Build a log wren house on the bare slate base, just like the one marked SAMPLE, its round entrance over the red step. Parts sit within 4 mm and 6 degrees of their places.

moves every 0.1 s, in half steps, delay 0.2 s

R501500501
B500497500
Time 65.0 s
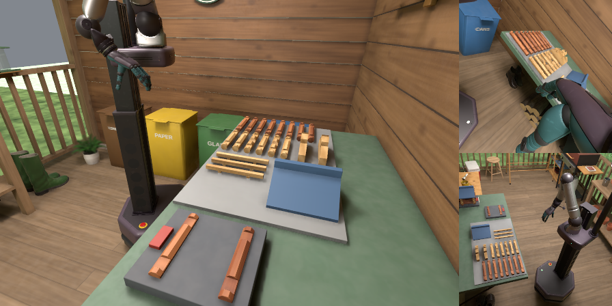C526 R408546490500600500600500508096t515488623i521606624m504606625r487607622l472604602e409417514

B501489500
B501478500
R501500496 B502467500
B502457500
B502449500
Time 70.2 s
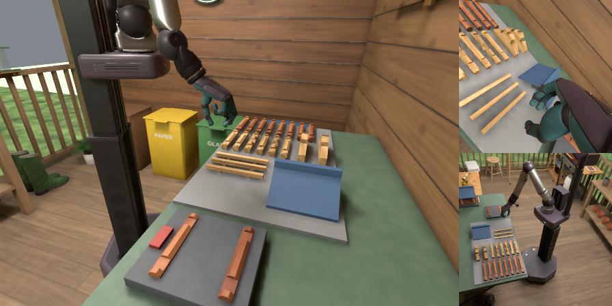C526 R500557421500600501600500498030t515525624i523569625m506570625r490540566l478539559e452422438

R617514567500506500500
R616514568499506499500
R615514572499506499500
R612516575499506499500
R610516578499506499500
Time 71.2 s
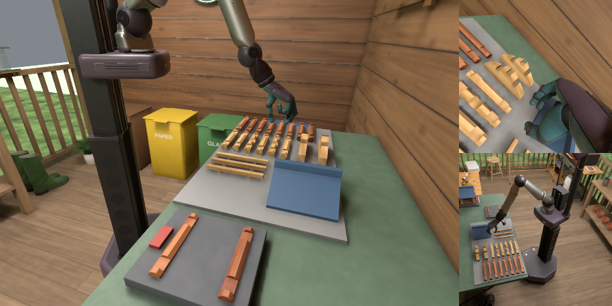C526 R551565452499600500599501488031t515524624i523570626m506570625r490540566l478539560e485434464

R599520590500508497500
R596522593500508497500
R595524595499508499500
R592526595499510499500
R590526598499510499500
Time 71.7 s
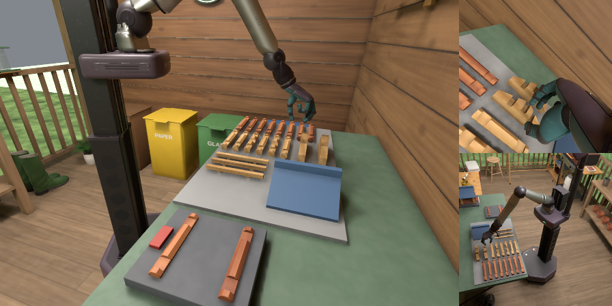C526 R576570474500600500598500481031t515524624i523570626m506570625r490540566l478539560e496446484

R584528601500510500500
R580532603500510500500
R576536604500510497500
R567542605500510497500
R556544603499510499500e508608560
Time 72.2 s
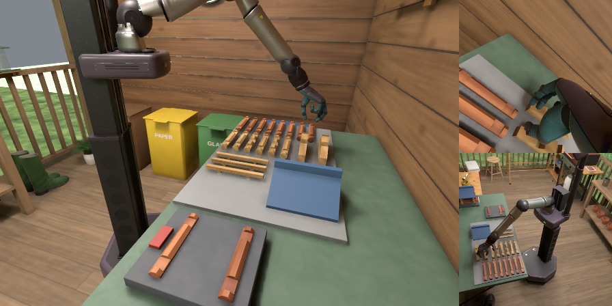C526 R594578497499600500596501473031t515524624i523570626m506570625r490540566l478539560e502464504

R539544585499510499500e504598544
R525538562e499580531
R511526533501504499500
hold
hold
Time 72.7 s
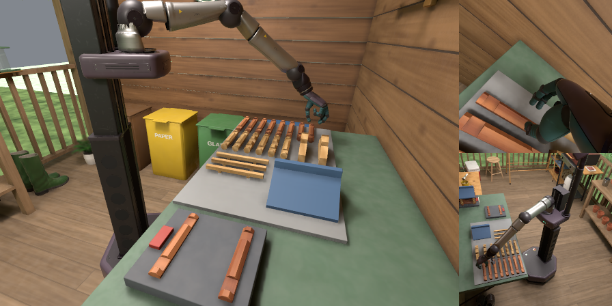C526 R602586512500600500595500468031t515524624i523570626m506570625r490540566l478539560e502482514

hold
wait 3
R496496496
hold
hold
hold
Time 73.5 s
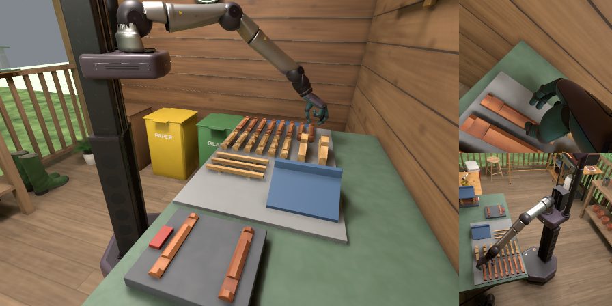C526 R602586512500600500595500468031t515524624i523570626m506570625r490540566l478539560e502482514

R497512497
R496528496
R494546498
R494554498
R496548499
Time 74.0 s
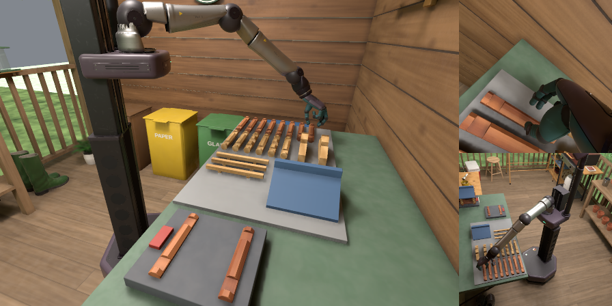C526 R601591512500600500595500468031t515524624i523570626m506570625r490540566l478539560e503486514

R497538497
R497520497
hold
R497500497
hold
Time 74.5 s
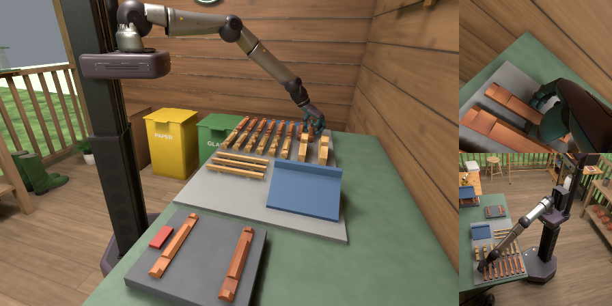C526 R601598512500600500595500468031t515524624i523570626m506570625r490540566l478539560e503493513

hold
Rt500504501i500494500m500496501
hold
Rt500504500i500494500m500495500
Rt500501500i500498500m500494500
Rm500494499
Rt500505499i500496499m500498499
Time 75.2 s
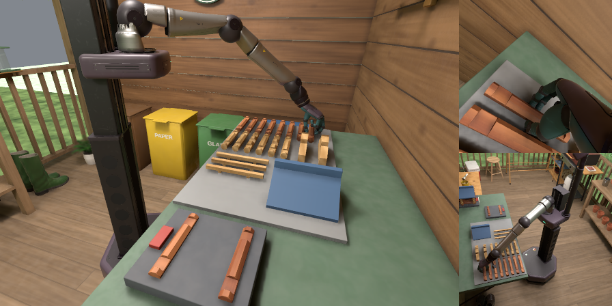C526 R601598512500600500595500468024t515527625i524565626m506566626r490540566l478539560e503493513

Rt501514497i499492498m500496498r500501498l501501498
Rt502522493i499489497m500493496r500500497
R499486499t502524492i498489496m500491496r500500497l501500497
R497466497i498488496m500489495r500500497l501500497
R494436492500502500500i498487496m499489496r500500497
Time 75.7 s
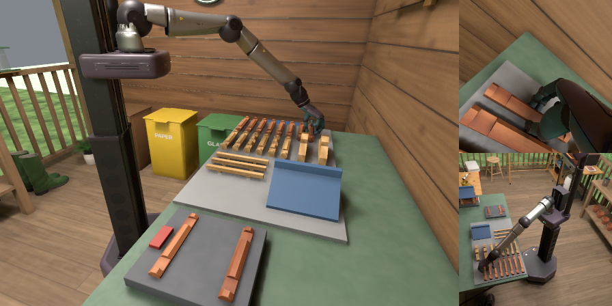C526 R601598512500600500595500468021t515528624i524564626m506564625r490540564l479540558e503493513

R486408480500506500500r500500497l500500498
R475392459500512500500r500500497l500500498
R461392439500518500500
R448406420500526500500r500501497l500501498
R439422403500532500500
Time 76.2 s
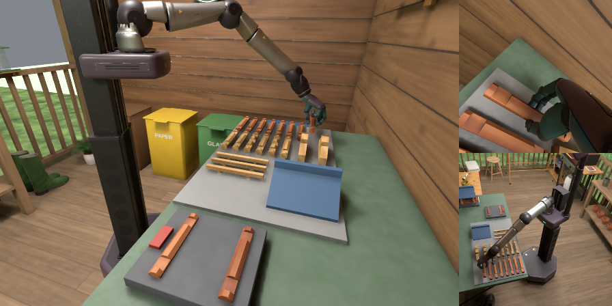C526 R598582508500600500593500464021t515529624i524564626m506564625r490540559l479540554e501473516

R434438393499536501500
R431450388499538501500t503522493r500501499l500501498
R428460385499540501500
R428468383500542500500
R426476381500542500500r499501499
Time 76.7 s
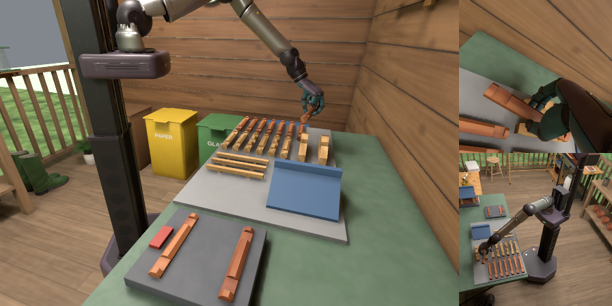C526 R583566484500600500579500439021t515528624i524564626m506564625r490542557l478541551e495456517

R426482381500542500500
R426486381499542501500
R426490381499542501500
R425494380500542500500
R425496380500540500500
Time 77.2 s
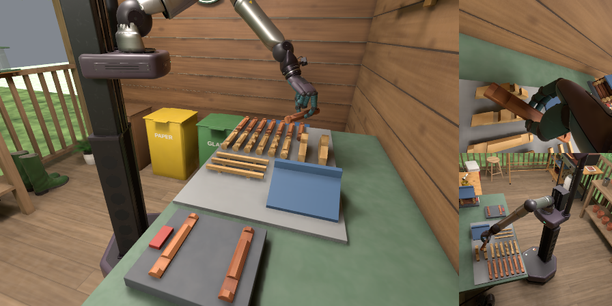C526 R569562460500600500558500419021t515528624i524564626m506564625r490542556l478541551e494451514

R425498380500540500500
R426502381500538500500
R426504381500538500500
R426506381499536501500
R426508381499534501500
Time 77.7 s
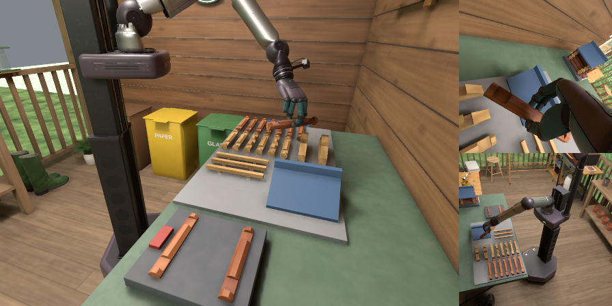C526 R551562431501600500528500404021t515528624i524564626m506564625r490542556l478541551e497450505

R425510383500532500500
R425512383500532500500e512510420
R425512383500530500500e510512416
R428514383500528500500
R426516384500526500500
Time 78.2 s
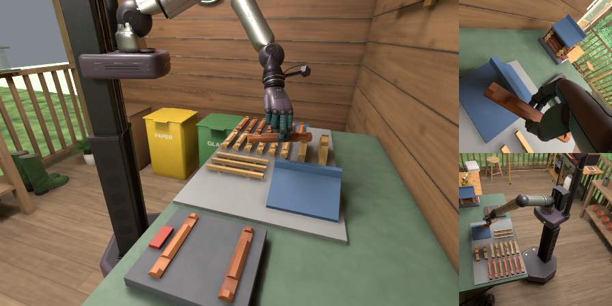C526 R537565408500600500505500400021t515528624i524564626m506564625r490542556l478541551e500453489

R426518384500524500500
R426518384500522500500
R426520384500520500500
R426522384499518499500
R427524387499516499500
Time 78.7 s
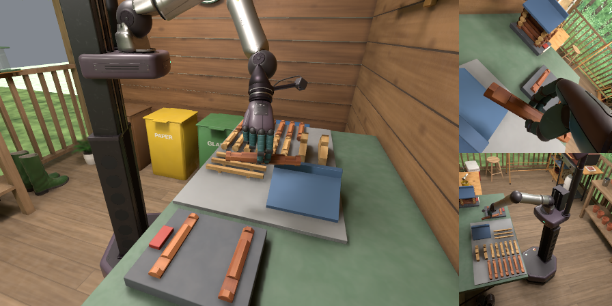C526 R521569382500600500486500401021t515528624i524564626m506564625r490542556l478541551e500457469

R427524387499514499500
R427526387500512500500
R428528385499512501500
R428530385499510501500
R428532388499508499500
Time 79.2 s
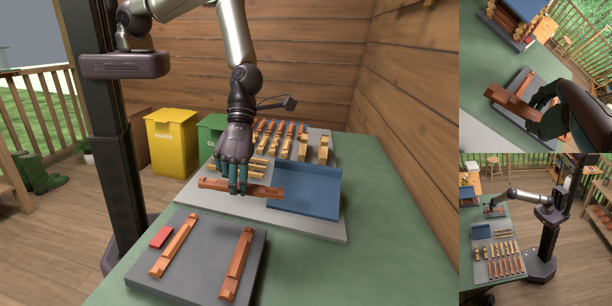C526 R505575356500600500475500403021t515528624i524564626m506564625r490542556l478541551e494466447

R428536391499508499500
R430540395499506499500
R441542410
R455540433499504499500
R474530461
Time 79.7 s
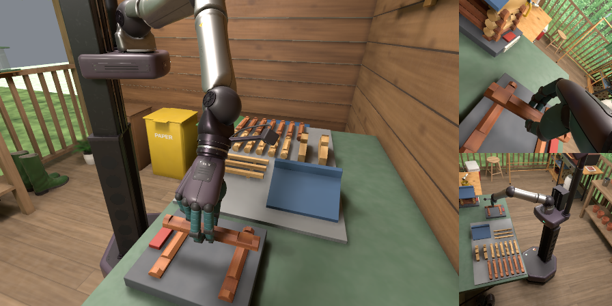C526 R489584329500600500469500405021t515528624i524564626m506564625r490542556l478541551e482479426

R486516482
hold
hold
hold
hold
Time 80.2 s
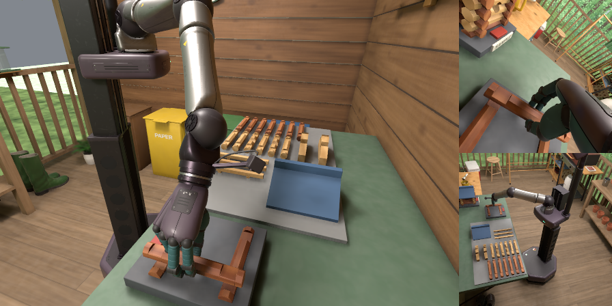C526 R485588324500600500468500405021t515528624i524564626m506564625r490542556l478541551e479485422

hold
R499498504
R499496507
hold
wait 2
R499506501
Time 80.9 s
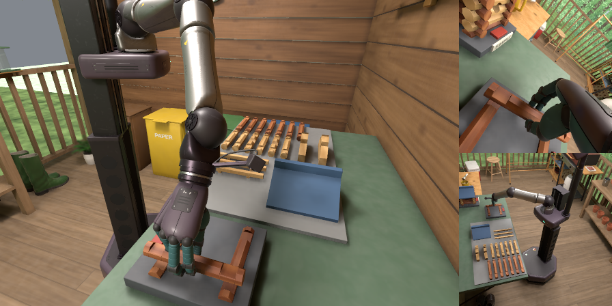C526 R486588325500600500468500405021t515528624i524564626m506564625r490542556l478541551e479484423

R500516503
R500524503499502499500
R499524501
R497522503
R496518502
R499512501
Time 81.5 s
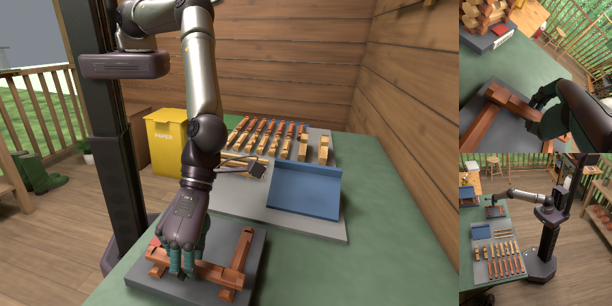C526 R486593325501600499467499406021t515528624i524564626m506564625r490542556l478541551e479488423

hold
R499500501
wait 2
Rt501512497i499493498m500495498
Rt500501500i500500501m500499500
Rt500498500i500502500m500502500
Rt500496500i500504500m500504500
Rt500495500i500506499m500505500r500499502l500499501
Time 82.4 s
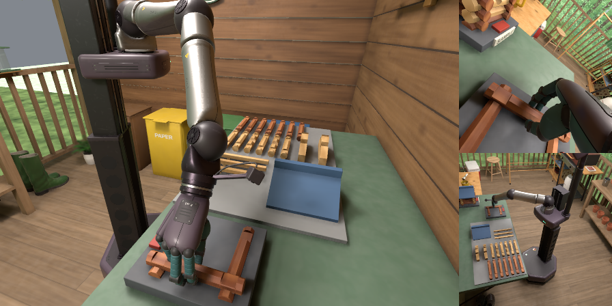C526 R486594325501600499467499406023t515527625i524565627m506565626r490542556l478541551e479490422

Rm500504500r500498506l501497503
Rt500499500i500502500r500499505l501498505
Rt500501500
R497486503r500500502l500500502
R497468503r500500502l500500502
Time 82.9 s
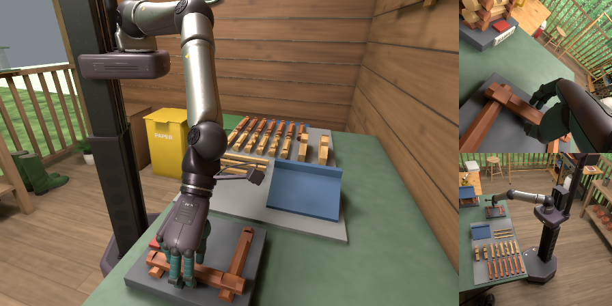C526 R486595325501600499467499406033t515522625i524570626m506570626r490541561l479539555e479490422

R506442511500498500500r500500502
R521418527500494500500r500500502l501500502
R543410548500488500500r500500502l501500502
R561418570500482500500r500500502
R573436586501478501500l500500502
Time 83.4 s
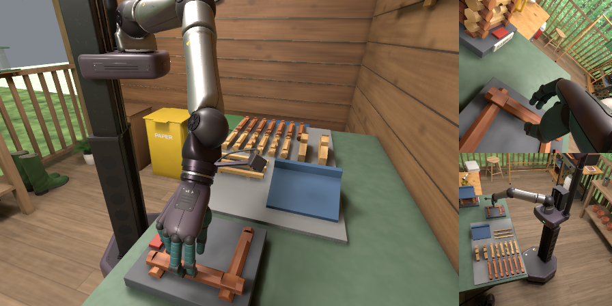C526 R488584327501600499469499405032t515523625i524570626m506570626r490541564l479539558e482478427

R579450594501476501500
R583460600501476501500r500499501
R583468603500476500500
R581474604501474499500
R580480606501472499500
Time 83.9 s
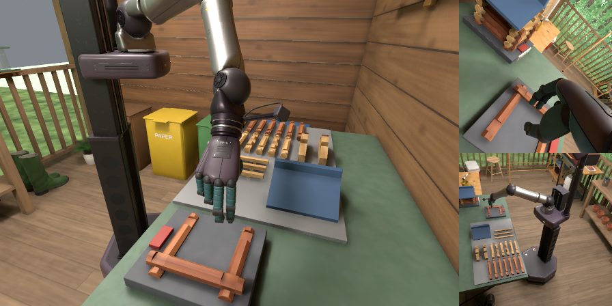C526 R505572346500600499485499401032t515523625i524570626m506570626r490540566l478539560e491462443

R579484607500472500500
R579488610500472500500
R578490611500472500500
R575492612501472501500
R573492613501470501500
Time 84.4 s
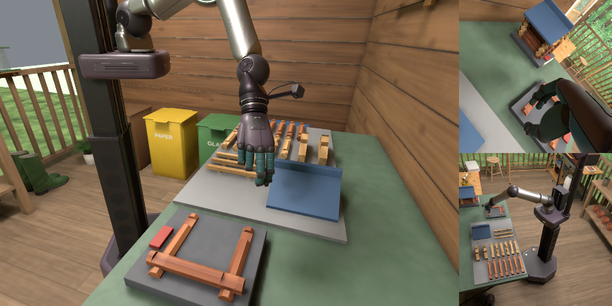C526 R525568372501600499509499400032t515523625i524570626m506570626r490540566l479539560e496455460

R572494615500470500500
R571498616500470500500
R568498616500472500500
R567500618501472499500
R564502618501470499500
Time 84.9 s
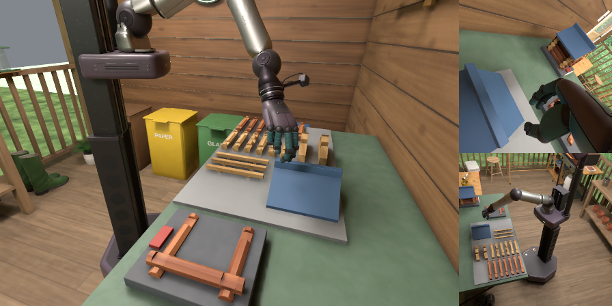C526 R542567397500600499531499405032t515523625i524570626m506570626r490540566l479539560e499452476

R564502618500470500500
R561502618500470500500
R560504620500470500500
R557506623500470500500
R556508621500470500500
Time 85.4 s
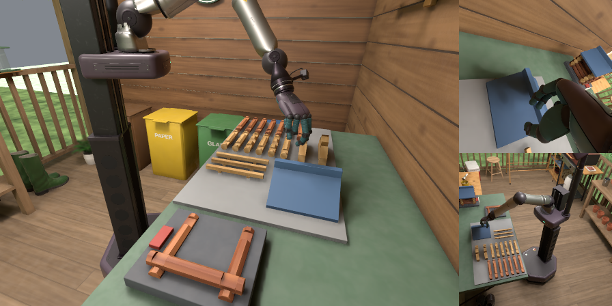C526 R556568424500600499551499414032t515523625i524570626m506570626r490540566l479539560e499452491

R554508623500470500500
R551510623503472500500
R550510624503472500500
R547512625500472500500
R547512625500470500500
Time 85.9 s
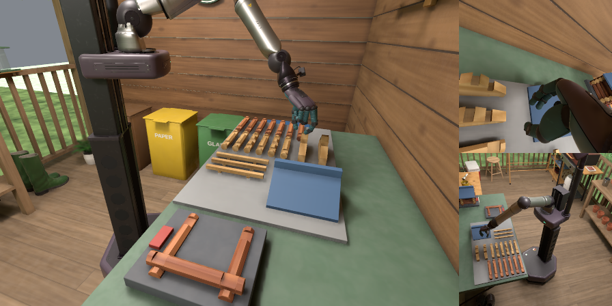C526 R567570449500600500568500426032t515523625i524570626m506570626r490540566l479539560e498453504

R543516626500470500500e497520540
R542518625501472499500
R540520624501472499500
R539522625500472500500
R536526625500474500500
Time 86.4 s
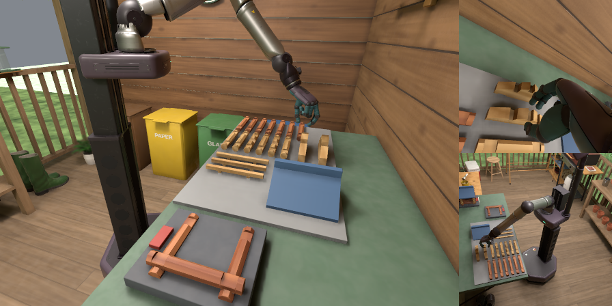C526 R578573476500600500582500443032t515523625i524570626m506570626r490540566l479539560e497458514

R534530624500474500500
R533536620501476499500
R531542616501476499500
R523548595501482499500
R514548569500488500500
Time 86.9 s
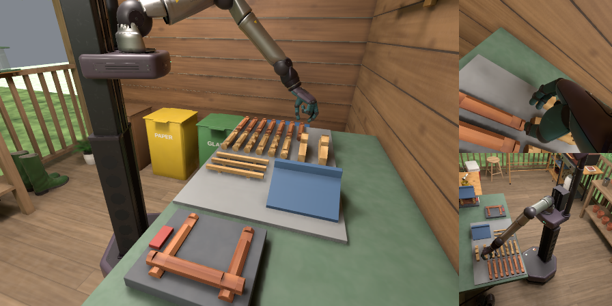C526 R587580504500600500592500461032t515523625i524570626m506570626r490540566l479539560e497468522

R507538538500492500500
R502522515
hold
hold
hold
